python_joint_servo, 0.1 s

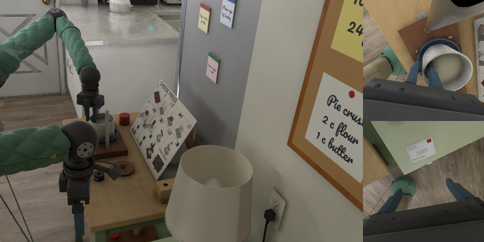R joints 20 115 -12 124 115 -85 26, 497 -549 303, 0 0 -100, 0 -100 0, 110. L joints 121 65 -124 142 -87 77 -41, 487 267 111, 0 0 -100, 92 -40 0, 24. Torso joints 591. Base. Camera 564 -1275 968, 19 86 -48, 98 -17 9
right.servo_j([0.351, 2.011, -0.207, 2.165, 2.008, -1.478, 0.452])
right.gripper.move(0.110)
left.servo_j([2.103, 1.139, -2.160, 2.476, -1.518, 1.344, -0.713])
left.gripper.move(0.024)
torso.move(0.591)
base.move(0.000, 0.000, 0.000)

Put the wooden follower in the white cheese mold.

right.servo_j([0.353, 2.011, -0.208, 2.166, 2.008, -1.478, 0.451])
left.servo_j([2.125, 1.146, -2.137, 2.477, -1.481, 1.368, -0.721])
